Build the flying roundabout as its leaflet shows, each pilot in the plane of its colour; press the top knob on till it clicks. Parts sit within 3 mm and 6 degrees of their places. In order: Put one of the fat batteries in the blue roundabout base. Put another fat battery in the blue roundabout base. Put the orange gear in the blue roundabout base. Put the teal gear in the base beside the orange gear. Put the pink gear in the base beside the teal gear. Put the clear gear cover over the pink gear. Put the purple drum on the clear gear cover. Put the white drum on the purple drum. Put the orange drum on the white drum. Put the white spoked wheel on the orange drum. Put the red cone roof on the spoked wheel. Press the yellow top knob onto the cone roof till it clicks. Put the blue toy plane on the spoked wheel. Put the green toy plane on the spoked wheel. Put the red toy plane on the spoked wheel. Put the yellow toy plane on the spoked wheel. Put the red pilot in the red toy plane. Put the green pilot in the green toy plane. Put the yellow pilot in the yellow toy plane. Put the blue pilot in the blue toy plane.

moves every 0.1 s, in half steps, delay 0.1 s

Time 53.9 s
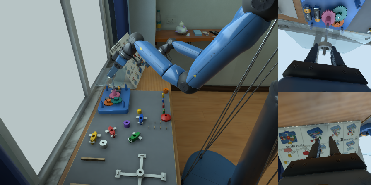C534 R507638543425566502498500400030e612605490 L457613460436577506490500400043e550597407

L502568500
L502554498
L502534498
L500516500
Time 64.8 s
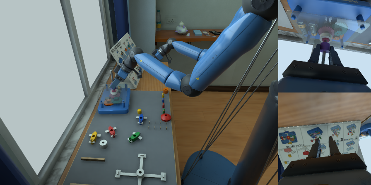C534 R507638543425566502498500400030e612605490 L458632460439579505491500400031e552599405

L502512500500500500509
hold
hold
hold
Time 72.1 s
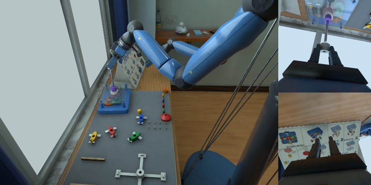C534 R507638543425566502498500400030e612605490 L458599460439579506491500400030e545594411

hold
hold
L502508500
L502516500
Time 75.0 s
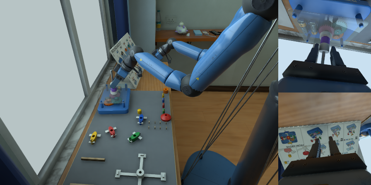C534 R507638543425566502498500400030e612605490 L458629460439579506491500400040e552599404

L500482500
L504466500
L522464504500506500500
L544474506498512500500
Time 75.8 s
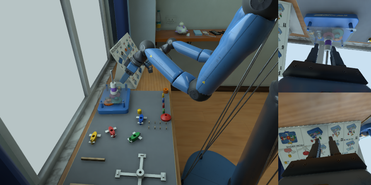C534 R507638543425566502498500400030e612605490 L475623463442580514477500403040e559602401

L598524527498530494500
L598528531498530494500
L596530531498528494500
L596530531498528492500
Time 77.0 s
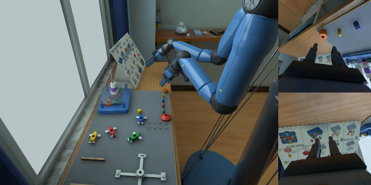C534 R507638543425566502498500400030e612605490 L535644483467587538424500435046e579608386

L508512504
hold
L500500500
hold
hold
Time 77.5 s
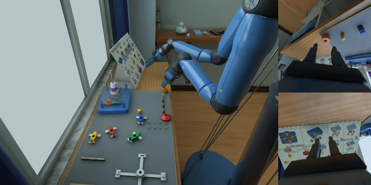C534 R507638543425566502498500400030e612605490 L536645483468587539423500436046e579608386

hold
L500512500
L500526500
L500534498
L500536498
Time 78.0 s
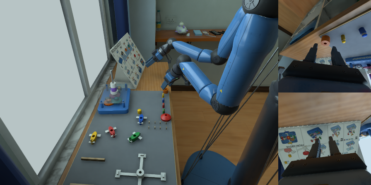C534 R507638543425566502498500400030e612605490 L536649483468587538423500436046e580608386

L500534500
L500526500500500500460
L502514500500500500460
L502506500500500500460
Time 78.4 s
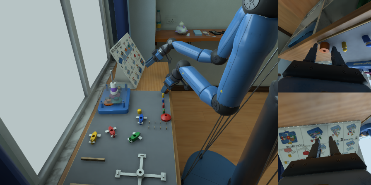C534 R507638543425566502498500400030e612605490 L536656483468587538423500436046e580608385

hold
L500500500500500500460
L500498500500500500469
hold
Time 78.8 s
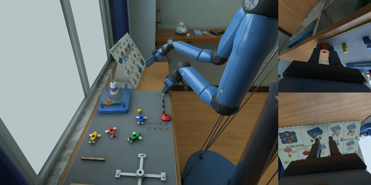C534 R507638543425566502498500400030e612605490 L536656483468587538423500436030e580608385

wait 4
L498482498
L494462498
L478442494500496500500
L458430488500490502500
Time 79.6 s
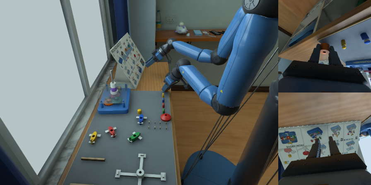C534 R507638543425566502498500400030e612605490 L535651483468587538423500436030e579608385

L440428484500488502500
L428432482500486500500
L424436481500484500500
L424438481500482500500
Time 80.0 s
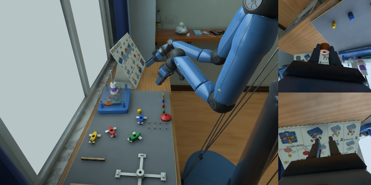C534 R507638543425566502498500400030e612605490 L523637480465586536429500430030e577608389

L422438481498480500500
L420438481498478500500
L420440479498478498500
L420444479498476498500
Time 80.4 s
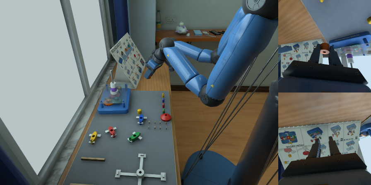C534 R507638543425566502498500400030e612605490 L506623475460587530440500420030e569605397

L418446479498476500500
L416446477498474500500
L414448475500472500500
L414452473500470500500
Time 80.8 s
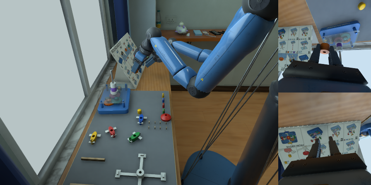C534 R507638543425566502498500400030e612605490 L487611471457588521455500410030e558600406

L414456469500468502500
L418458467500468502500
L426468468500472502500
L440478474500478502500
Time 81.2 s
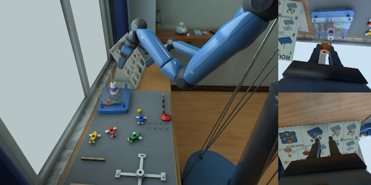C534 R507638543425566502498500400030e612605490 L466600463452587510480500402030e543592412

L460494482500484502500
L478504492500490502500
L492504496
hold
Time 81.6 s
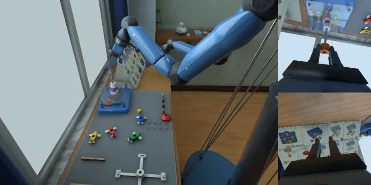C534 R507638543425566502498500400030e612605490 L458600460451587504491500400030e540589413

hold
L500500500
L500502500
L500510500
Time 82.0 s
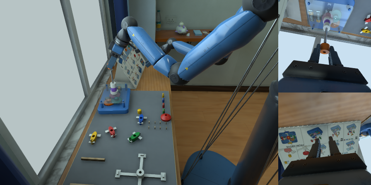C534 R507638543425566502498500400030e612605490 L458600460450587504491500400030e540590413

L502518500
L502516500
L500512502
L500510500
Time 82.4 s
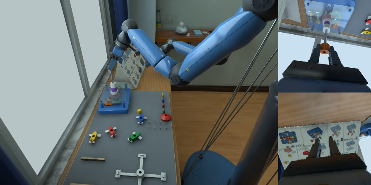C534 R507638543425566502498500400030e612605490 L458603460450587504491500400030e541591412

L502510500
hold
hold
hold
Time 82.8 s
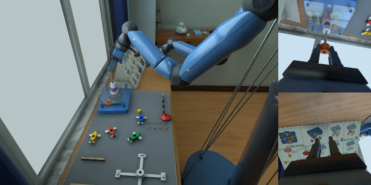C534 R507638543425566502498500400030e612605490 L458605460450587504491500400030e541591412

L500514498
L500532498
L502548500
L502556500
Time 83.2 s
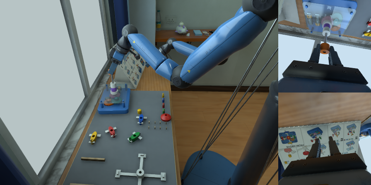C534 R507638543425566502498500400030e612605490 L458609460450587504491500400030e542592411

L502556498
L502550498
L502536498
L502522498500500500510
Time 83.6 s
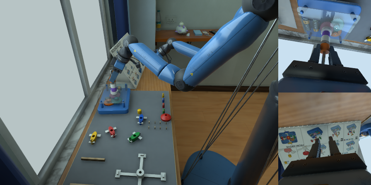C534 R507638543425566502498500400030e612605490 L458621460450587505491500400030e545595408

L500510500
hold
L500500500
hold
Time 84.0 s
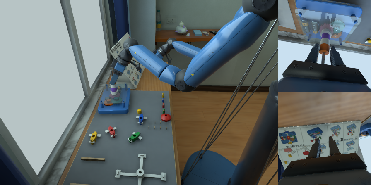C534 R507638543425566502498500400030e612605490 L458623460451587505491500400040e546595408

hold
L500480500
L504462498
L518456492500506498500
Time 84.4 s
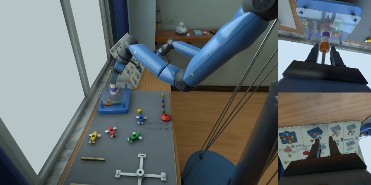C534 R507638543425566502498500400030e612605490 L459619460450587505491500400040e545595408

L532462484498514498500
L546478468498518498500
L552496452500518496503
L548510430500516496500
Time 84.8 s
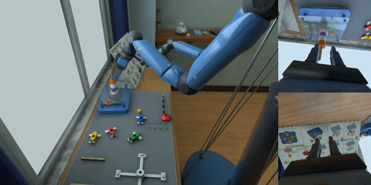C534 R507638543425566502498500400030e612605490 L466614455452587509480500402040e548597405

L539518410498512498500
L531522402498508498500
L525524400500504498500
L523524400500502498500
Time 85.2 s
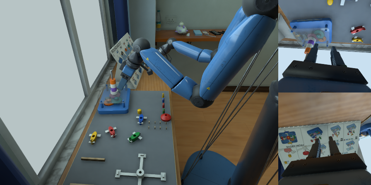C534 R507638543425566502498500400030e612605490 L474618435455588513472500404043e559604392

L521524400500502500500
L521524402500502500500
L521524402498502500500
L519524400498504500500
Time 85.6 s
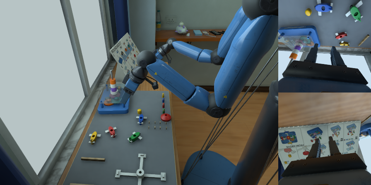C534 R507638543425566502498500400030e612605490 L479623413455588514470500404043e570608382

L519524400
L521524402500502500500
L521524402
L519524400498502500500
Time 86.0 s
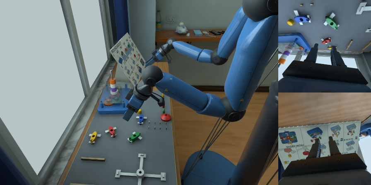C534 R507638543425566502498500400030e612605490 L483629391456588515468501405043e581609377

L521524400
L521524402
L521524402500502500500
L521526402
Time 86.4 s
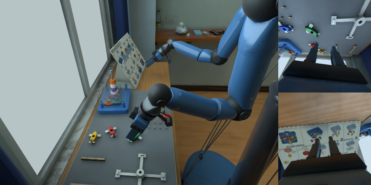C534 R507638543425566502498500400030e612605490 L489634367456588516466500406043e587609378

L521528402
L519530410
L517530424498500500500
L512526448
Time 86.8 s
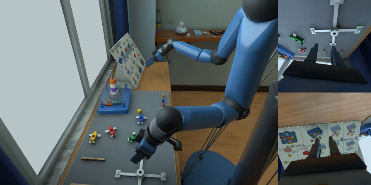C534 R507638543425566502498500400030e612605490 L493640349456588517466500406043e586609379

L506520472
L502510488
hold
L500500500
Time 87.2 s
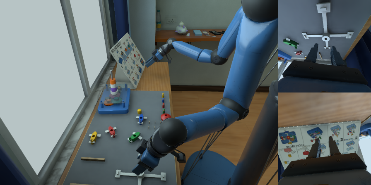C534 R507638543425566502498500400030e612605490 L494644343456588516465500406043e584609378

hold
L500500500
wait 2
L498500500
hold
L500500500
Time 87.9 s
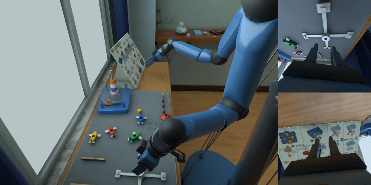C534 R507638543425566502498500400030e612605490 L493644343456588516466500406043e584609378

hold
hold
L502512500
L504526500
L504536498
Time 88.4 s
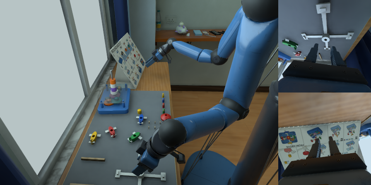C534 R507638543425566502498500400030e612605490 L494646343456588516466500406043e584609378

L502538498
L500534500
L500526500500500500460
L502516500500500500460
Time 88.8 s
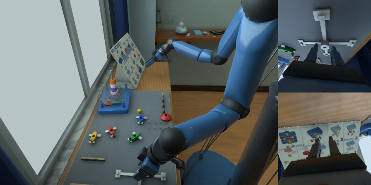C534 R507638543425566502498500400030e612605490 L494654343456588516466500406043e586609379

L502506500500500500460
hold
L500500500500500500460
hold
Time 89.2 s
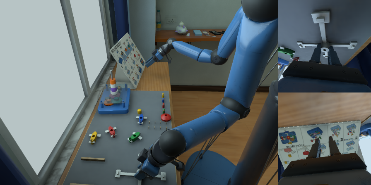C534 R507638543425566502498500400030e612605490 L494655343456588516465500406027e586609379

hold
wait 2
L500482500
L498466504
L492452526
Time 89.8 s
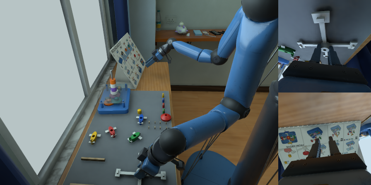C534 R507638543425566502498500400030e612605490 L494653343456588516466500406026e586609379

L488444550
L484442570
L481444582
L477448588
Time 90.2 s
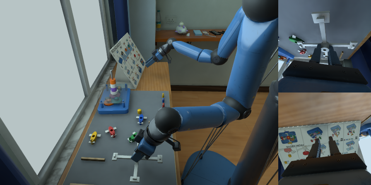C534 R507638543425566502498500400030e612605490 L491641355456588516466499406026e587609379

L477450588
L477450588
L477452590
L477452590
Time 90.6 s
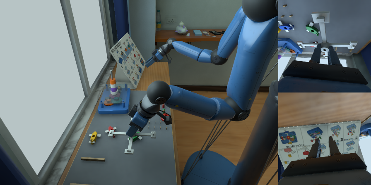C534 R507638543425566502498500400030e612605490 L486630375456588515466499406026e586609377

L477450590
L475450590
L475452588502498500500
L475452588
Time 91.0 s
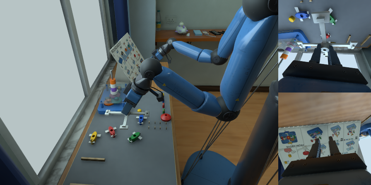C534 R507638543425566502498500400030e612605490 L481619395456588516466500406026e576609377

L475452590500498502500
L475452590
L475454590
L473458590502498500500
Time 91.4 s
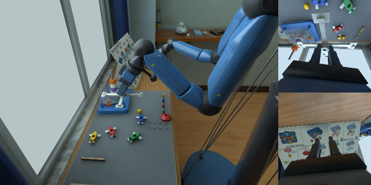C534 R507638543425566502498500400030e612605490 L475609415455588515468499405026e563606383

L469464590
L467468592500498500500
L465470592500498500500
L463474592502498500500
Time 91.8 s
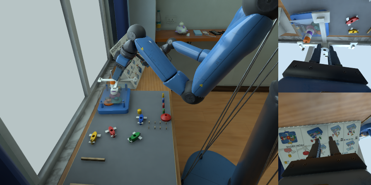C534 R507638543425566502497500400030e612605490 L468601435455588514470499405026e550601395

L461480590502498500500
L463486584500496500500
L468492574
L478500552
